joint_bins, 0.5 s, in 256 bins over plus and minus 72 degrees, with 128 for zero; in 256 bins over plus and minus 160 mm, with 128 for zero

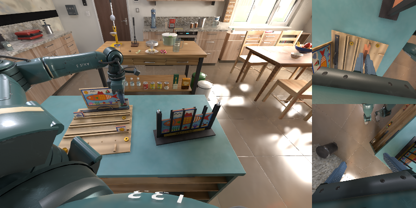R joints 135 60 -99 120 -55 104 -117, 320 -240 418, 0 0 -100, 0 100 0, 110. L joints 100 83 -102 103 -89 88 -28, 398 450 211, 0 1 -100, -74 -67 0, 7. Torso joints 496. Base. Head 34 40. Camera 99 48 584, 63 43 -64, 56 -83 0

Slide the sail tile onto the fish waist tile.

128 128 128 128 128 128 128 255 133 91 127 119 137 128 158 0 128 128 128 128 128 128
